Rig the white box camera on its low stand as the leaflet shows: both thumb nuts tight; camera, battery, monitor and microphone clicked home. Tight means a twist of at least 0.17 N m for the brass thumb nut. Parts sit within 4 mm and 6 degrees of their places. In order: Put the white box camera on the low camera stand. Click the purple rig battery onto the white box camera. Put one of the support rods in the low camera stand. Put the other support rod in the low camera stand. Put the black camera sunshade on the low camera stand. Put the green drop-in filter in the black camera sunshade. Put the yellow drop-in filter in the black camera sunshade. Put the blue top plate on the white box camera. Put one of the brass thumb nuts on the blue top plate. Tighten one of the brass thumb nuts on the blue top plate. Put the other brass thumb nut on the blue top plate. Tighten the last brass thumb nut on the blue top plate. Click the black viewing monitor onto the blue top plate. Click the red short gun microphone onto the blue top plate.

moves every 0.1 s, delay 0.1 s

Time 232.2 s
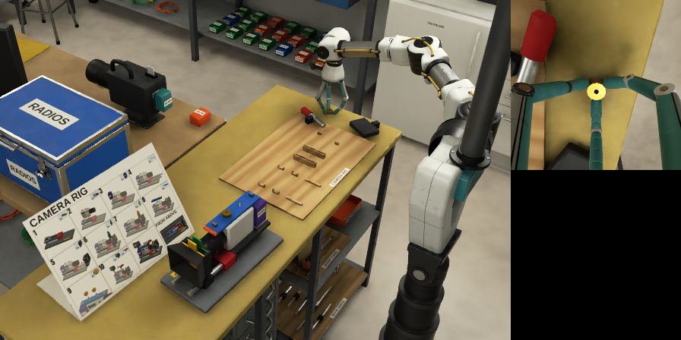C540 R573822726500600500584500554022t500483700i515509700m484510699e632725657

Rt500506498i493496498m507495498
Rt500506498i493496498m508495498
R501497497i493495498
R501495497t500506498m508496497e493497500
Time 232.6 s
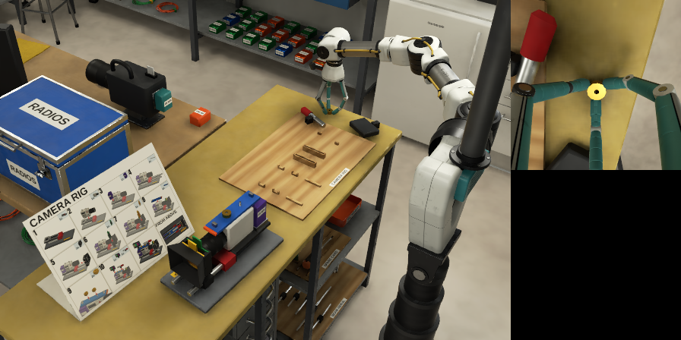C540 R573822726500600500584500554020t500484699i514508699m485508699e632725657

R501490497i492495497e495496500
R500485498
R500481497
R500478498i491495497m508496497
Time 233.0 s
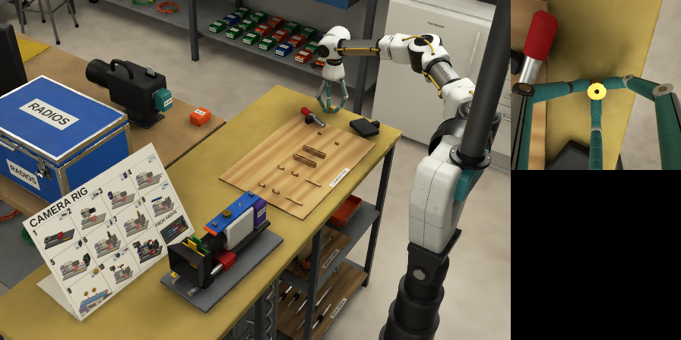C540 R573819726500600500584500554020t500485699i514508699m486509699e633723657

R501480498t500506498
R501483498
R501489497m509495497
hold
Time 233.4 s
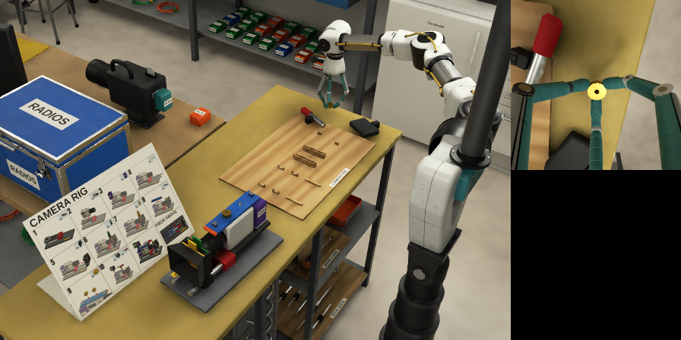C540 R573814726500600500584500554020t500485699i514508699m486509699e634721657

Rt500507498i490494496
hold
Rm510495497
hold
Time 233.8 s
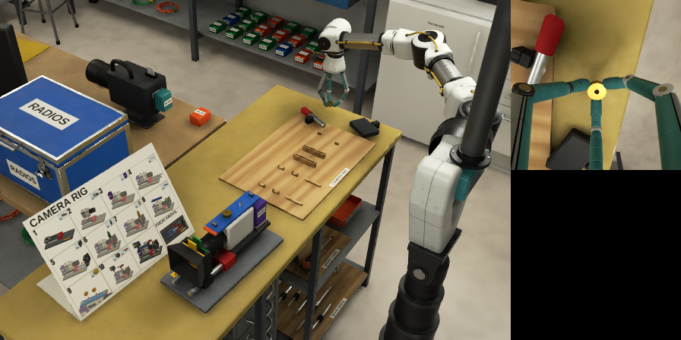C540 R573813726500600500584500554019t500485699i514508699m486509699e634721657

R500498497500499500500
R499497493502496500500
R496496488504491501500
R493493478507482502500
R489491468510473503500
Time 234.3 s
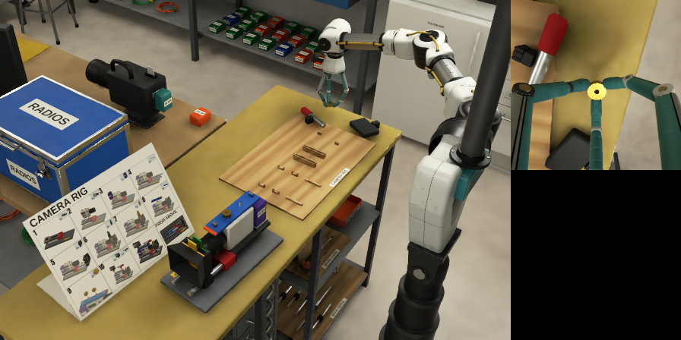C540 R572813725500600502581499559019t500485699i514508699m486509699e639720658

R485489459513465503500e545493499
R482488453516460503500e546494496
R481488449517458502500
R481488448518457501500
